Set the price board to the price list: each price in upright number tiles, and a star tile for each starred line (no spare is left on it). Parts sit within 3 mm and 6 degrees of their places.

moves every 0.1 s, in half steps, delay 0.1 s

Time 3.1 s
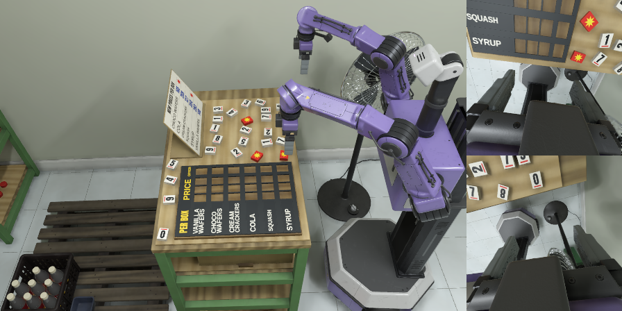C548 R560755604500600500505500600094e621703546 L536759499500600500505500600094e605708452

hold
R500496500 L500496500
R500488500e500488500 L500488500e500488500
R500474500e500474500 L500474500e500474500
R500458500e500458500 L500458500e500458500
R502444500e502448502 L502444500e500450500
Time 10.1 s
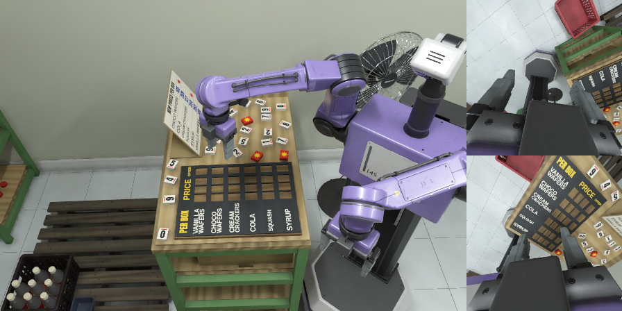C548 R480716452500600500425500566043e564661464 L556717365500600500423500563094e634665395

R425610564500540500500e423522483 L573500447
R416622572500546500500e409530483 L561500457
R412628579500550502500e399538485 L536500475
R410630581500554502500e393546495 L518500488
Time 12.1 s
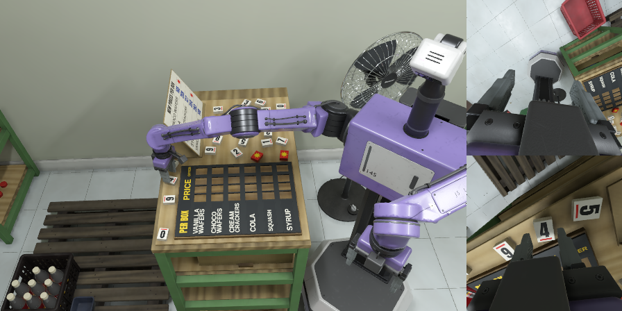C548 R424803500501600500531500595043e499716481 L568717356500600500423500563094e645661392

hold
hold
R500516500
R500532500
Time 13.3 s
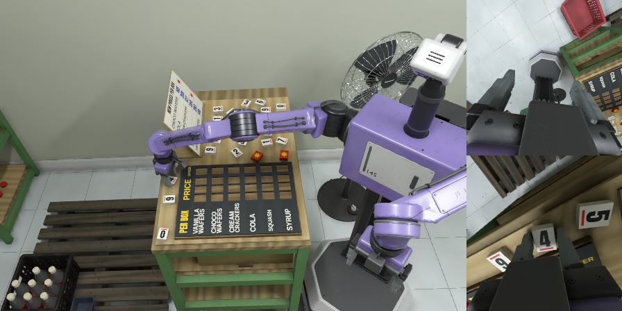C548 R424810501500600500531500595033e498721482 L568717356500600500423500563094e644662392

R500500500
R500496500
R502476500500498500500
R507452496500496500500
R535436483500488500500
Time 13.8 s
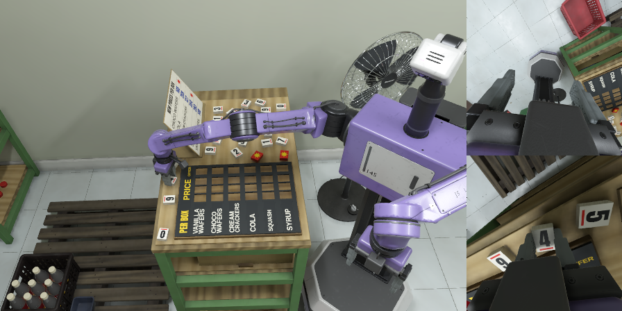C548 R424809501500600500531500595033e498720482 L568717356500600500423500563094e644662392

R567430466500478500500
R601442454500468500500e555384420
R620458448502464500500e567392417
R628482444502464500500e570410423
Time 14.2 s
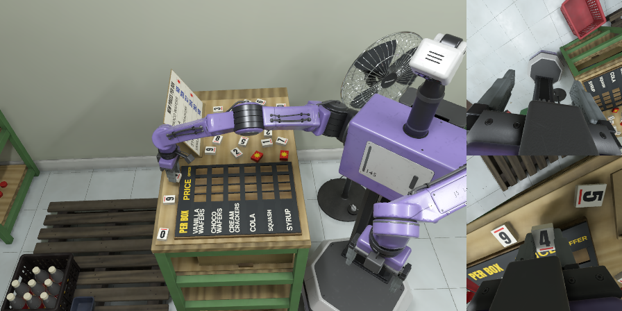C548 R432799496499600500521500598033e503705474 L568717356500600500423500563094e644661392

R622502449502466498500e563430439
R592522461500474498500e543460459
R558534476500482498500
R528530488500490498500
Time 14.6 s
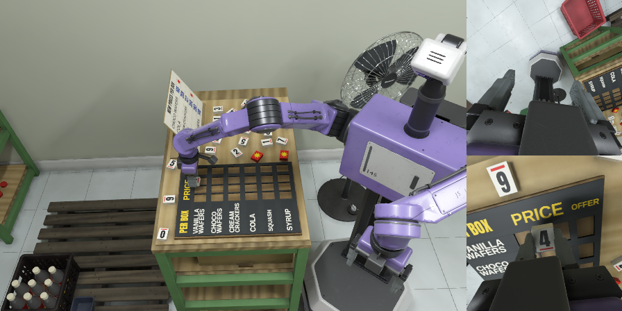C548 R451798488499600500503500600033e513692463 L568717356500600500423500563094e644661392

hold
hold
hold
L502500500
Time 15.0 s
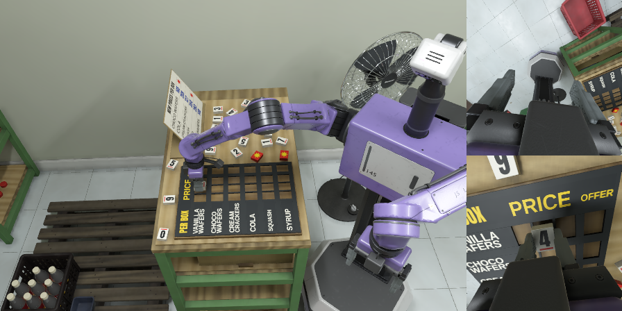C548 R454802487500600500498500600033e514693462 L568717356500600500423500563094e644661392

R500500500
R500506500
R500518500
R500524500
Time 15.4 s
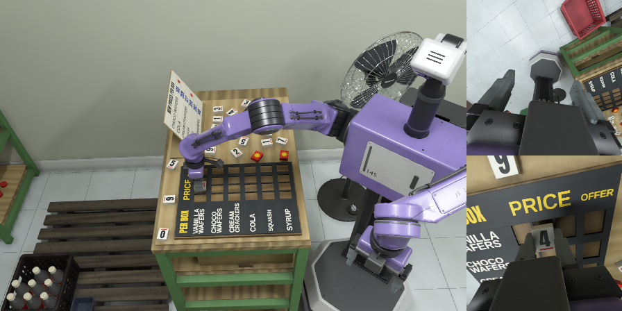C548 R454802487500600500498500600033e514693462 L568717356500600500423500563094e644661392

R500524500
R502520500
R502514500
R500508500
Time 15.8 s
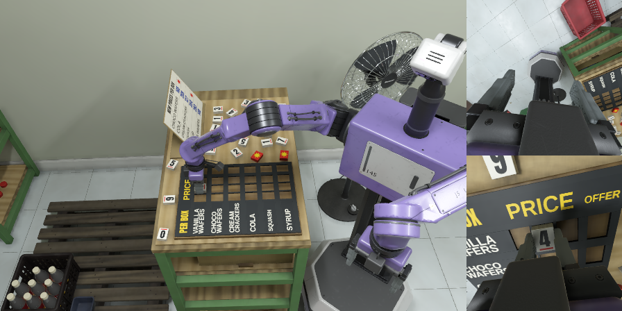C548 R454806487500600500498500600033e512695463 L568717356500600500423500563094e644661392

R500504500
hold
hold
R500502500500500500510
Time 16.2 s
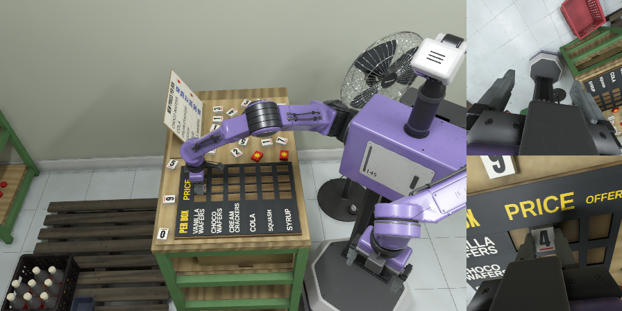C548 R454806487500600500498500600033e512695463 L568717356500600500423500563094e644661392

R500502500500500500509
hold
hold
R500496500
R500478500
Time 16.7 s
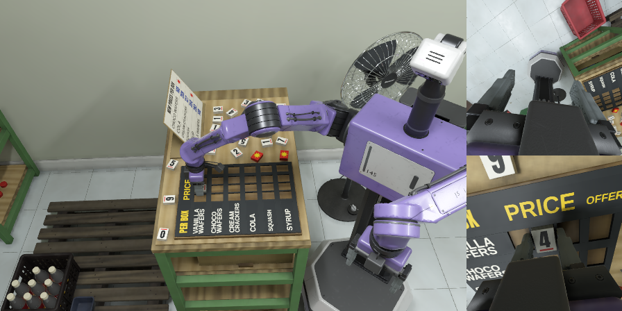C548 R454807487500600500498500600042e512695463 L568717356500600500423500563094e644661392

R494458499
R467444490
R437444480
R404462468e475538509
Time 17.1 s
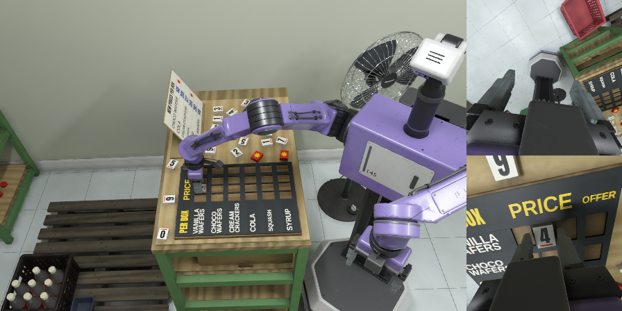C548 R453802486500600500498500600042e513693463 L568717356500600500423500563094e644661392

R385484464500498500500e460566516
R380508462
R387522465
R415534474
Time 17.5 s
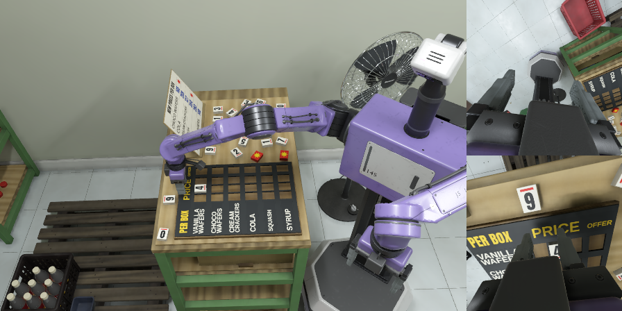C548 R436797481500600500498500600042e508701465 L568717356500600500423500563094e644661392

R448536484
R476528491
R491516496
hold
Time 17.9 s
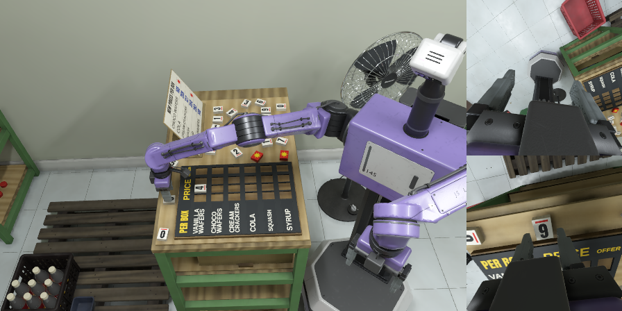C548 R425803478501600500497500600042e502714470 L568717356500600500423500563094e644661392

hold
hold
R498516500500498500500
R498530498
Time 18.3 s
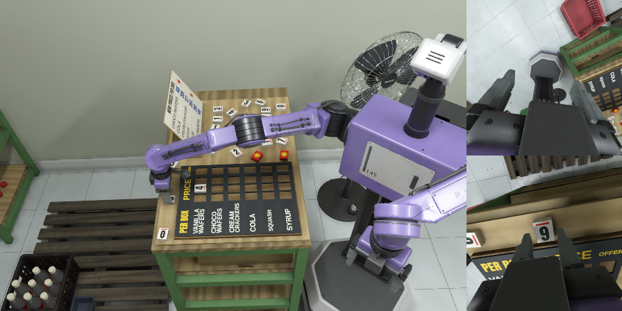C548 R425804477500600500498500600042e502715470 L568717356500600500423500563094e644661392

R498538500
R500534500
R500522500
hold
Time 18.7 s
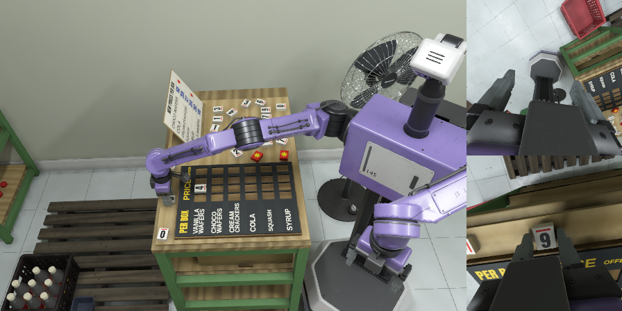C548 R425809477500600500497500600042e501719471 L568717356500600500423500563094e644661392

R500502500500500502500
R500498500500500502460
R500498500500500502460
R500500500500500500490
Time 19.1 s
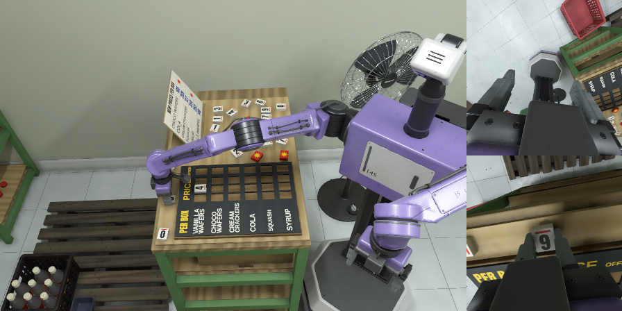C548 R425810477500600500497500600033e501719471 L568717356500600500423500563094e644661392

R500500500500500500490
R500496500500500500490
R502478502500504500500
R506458501500512500500
R517446503500540500500
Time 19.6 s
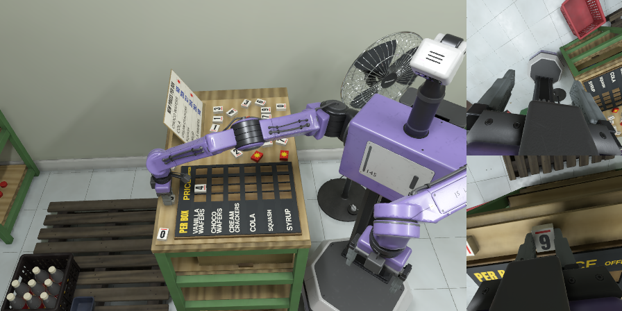C548 R425808477499600500498500600033e501719471 L568717356500600500423500563094e644661392

R532446506500572500500e521442471
R547454509500600500500e529440462
R558466513500614498500e535444458
R564476514500622498500e536452456
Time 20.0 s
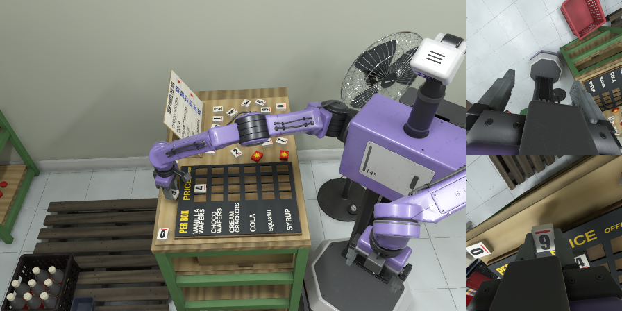C548 R430800478499600500536500593033e504710467 L568717356500600500423500563094e644661392

R566484513500624498500
R564488514500624500500
R564490514500624500500
R564492514500624500500e536472464
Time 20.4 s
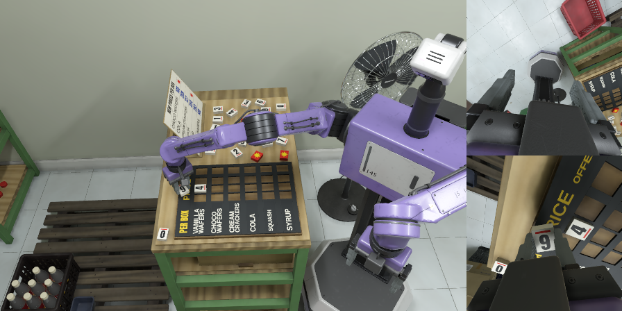C548 R440798480500600500587500549033e510702460 L568717356500600500423500563094e644661392

R564494514500624500500e534478465
R562496514500624500500e534480467
R562496514500626500500e533482469
R564498514500626500500e531484471
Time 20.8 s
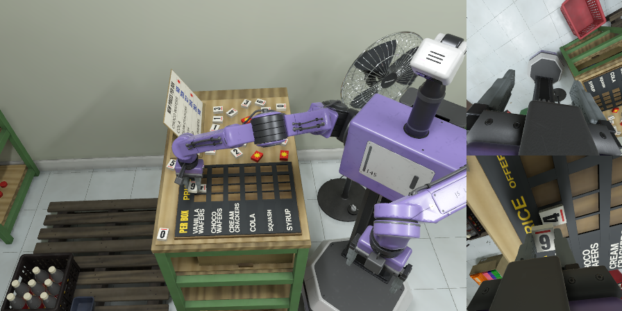C548 R450797483499600500598501481033e516698455 L568717356500600500423500563094e644661392

R566498513500624498500e531486473
R566502515500624500500e530486476
R568504515500624500500e530488478
R564512514500616500500e524492479
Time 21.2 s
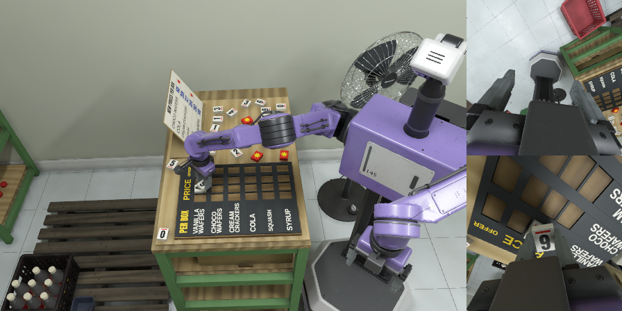C548 R461797485499600500563501422033e521695450 L568717356500600500423500563094e644661392

R558518513498604500500e519498482
R540524508500582500500
R524528506500558498500
R511522502500532498500
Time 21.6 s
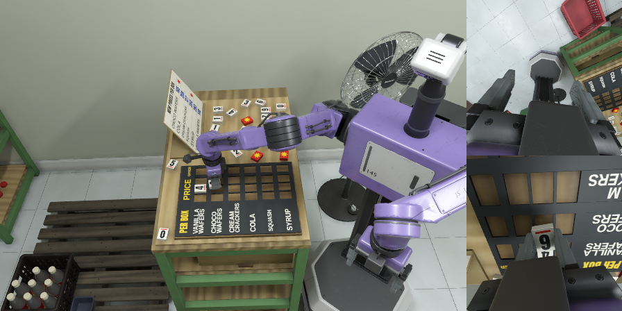C548 R469799487499600500512500401033e524694447 L568717356500600500423500563094e644661392

hold
hold
hold
hold
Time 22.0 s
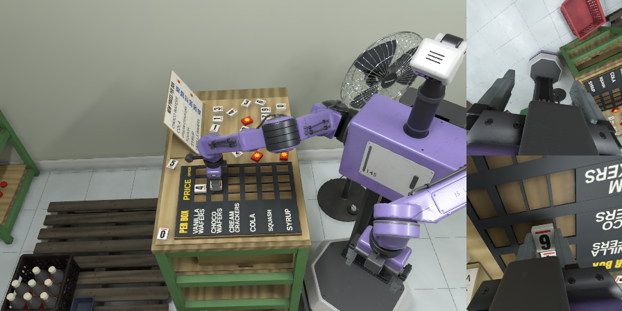C548 R470802487500600500502500400033e523695447 L568717356500600500423500563094e644661392

hold
R502510500
R502520500500502500500
R504526499
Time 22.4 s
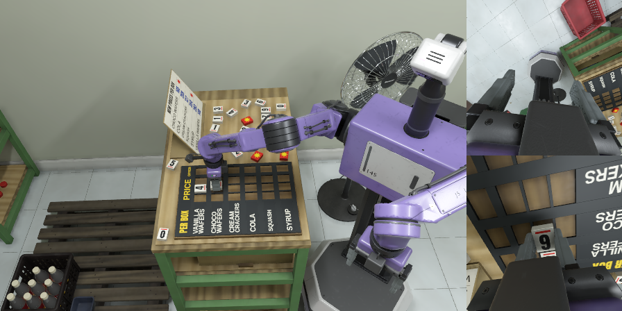C548 R470802487500600500502500400033e523696447 L568717356500600500423500563094e644661392

R502522500
R500516500500500502500
R500512500
hold
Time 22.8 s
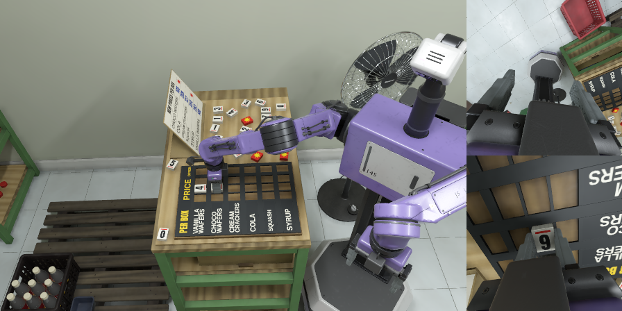C548 R471806487500600500502500400033e522697448 L568717356500600500423500563094e644661392

hold
hold
R500502500500500500510
R500502500500500500509
hold
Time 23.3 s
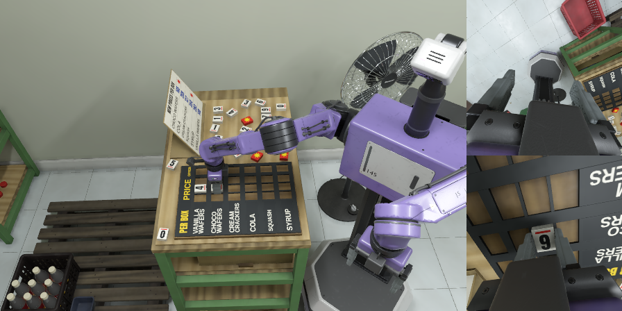C548 R471806487500600500502500400043e522698448 L568717356500600500423500563094e644661392

hold
R500488500500496500500
R498470498500492500500
R481454498502472500500e512484498
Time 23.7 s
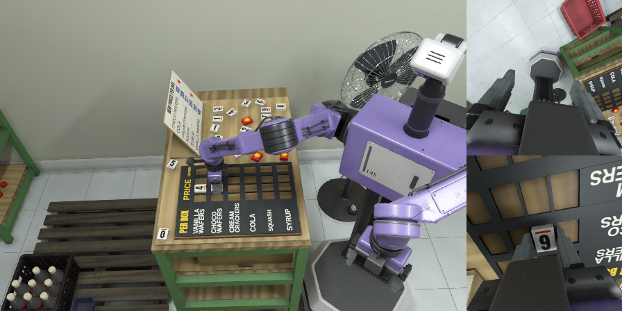C548 R470806487500600500503500400042e522698448 L568717356500600500423500563094e644661392

R458448496504444499500e504492501
R432454497506414499500e488504511
R413466505505394497500e470516522
R405478515505384497511
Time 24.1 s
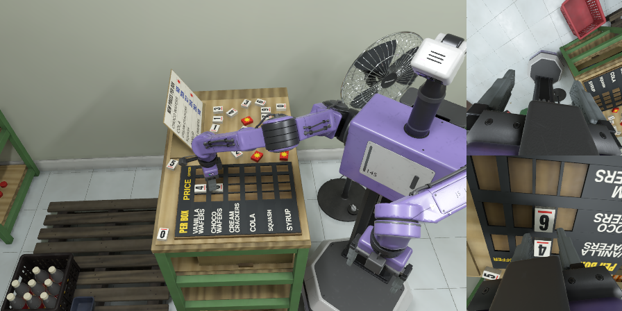C548 R464798486500600502534502406042e523696448 L568717356500600500423500563094e644661392

R405488523505380497500
R409494532505380495500
R414496537507380495500e449532551
R417498545507380495500e450534555
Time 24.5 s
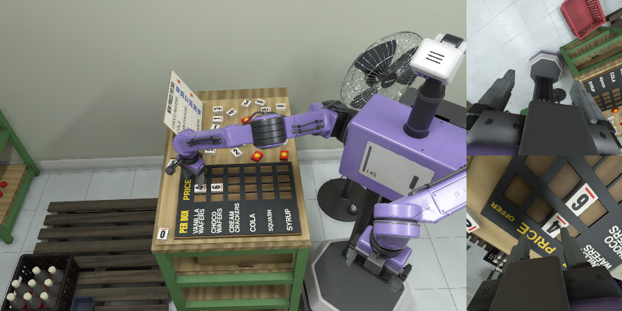C548 R448796490500600505585502447053e515699454 L568717356500600500423500563094e644661392

R420500550507380493500e454536558
R426502557507378493500e454536564
R429504565506378491500e455538572
R435506572506378491500e456540576
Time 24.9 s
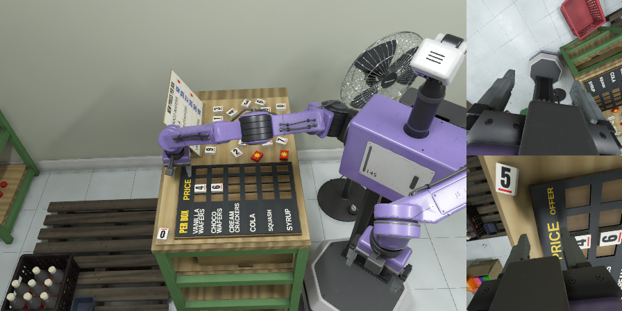C548 R435796498500600509599499512053e507705464 L568717356500600500423500563094e644661392

R440510579506380489500e461544581
R451514583506384489500e465544580
R462520585506392489500e474544574
R476526572504410489500
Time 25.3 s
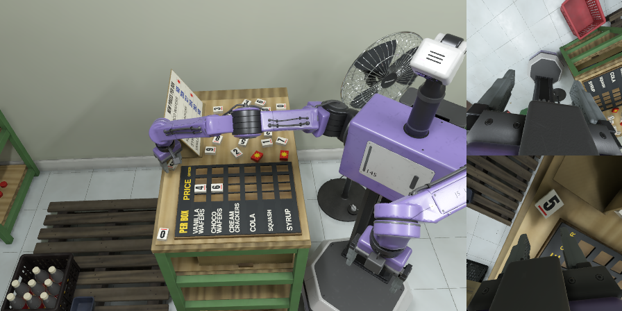C548 R426798511500599512570491571053e500712477 L568717356500600500423500563094e644661392

R486532554504432491500
R494528532503456495500
R499518516502476498500
hold
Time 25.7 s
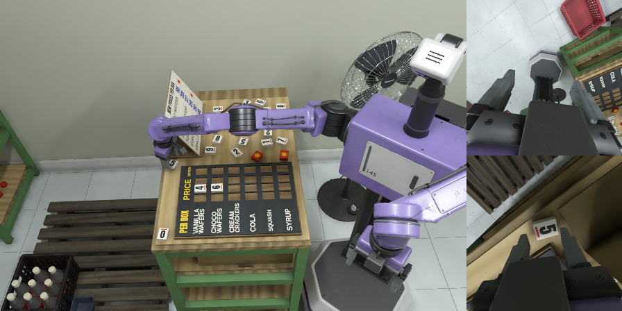C548 R423803519500599514538487591053e498718485 L568717356500600500423500563094e644661392

hold
hold
hold
R498514502
R499528504
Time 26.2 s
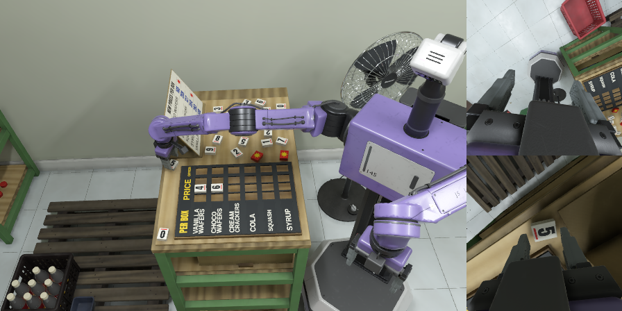C548 R424803520500599514536487592053e498719486 L568717356500600500423500563094e644661392

R499534504500500502500
R499532504
R501520504
hold
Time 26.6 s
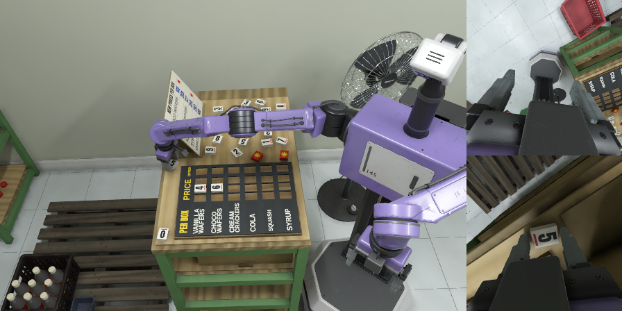C548 R423808520499599514536487592053e497722487 L568717356500600500423500563094e644661392

hold
R500500500500500500460
R500500500500500500460
R500500500500500500460
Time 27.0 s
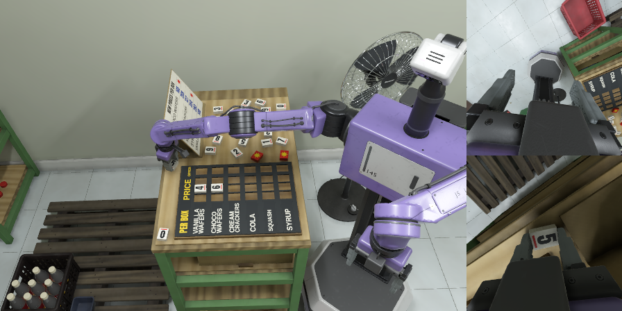C548 R423809521499599514536487592043e497722487 L568717356500600500423500563094e644661392

R500500500500500500490
R500496500500500500490
R501478496498498500490
R506458491498492498500
R526442478497466496500
R553440467495436495500e527400450
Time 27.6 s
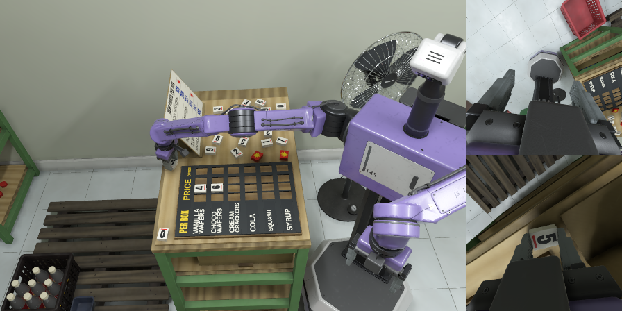C548 R423807520499599514535488593043e497720487 L568717356500600500423500563094e644661392

R577448458493408495500e540382443
R593462455493392495500
R601474454495386497500
R601484456496382499500
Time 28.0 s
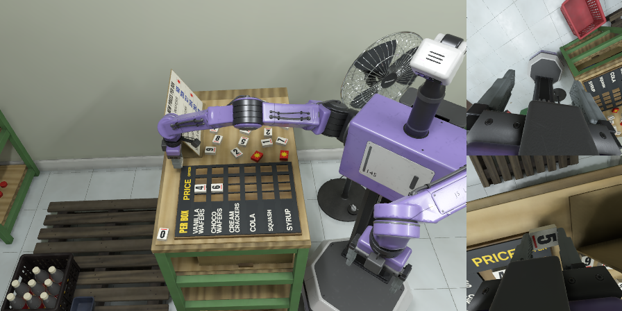C548 R433798514496599509493491599043e502703479 L568717356500600500423500563094e644661392

R601490456496382501500
R601494456498380500500e555408520
R603498453498380502500e555416530
R604500451501382504500
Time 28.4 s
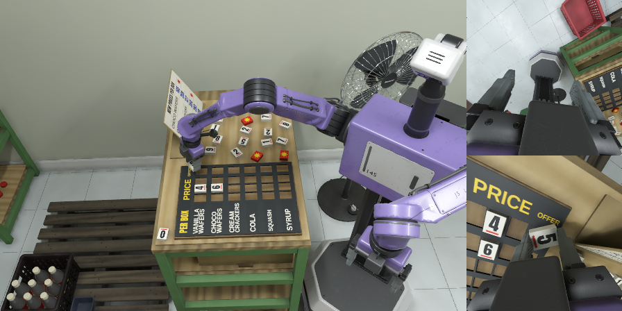C548 R449796507491600503434492575043e511686479 L568717356500600500423500563094e644661392

R599506452501390506500
R589512456502402508500
R565524467501424506500
R538532478501448504500
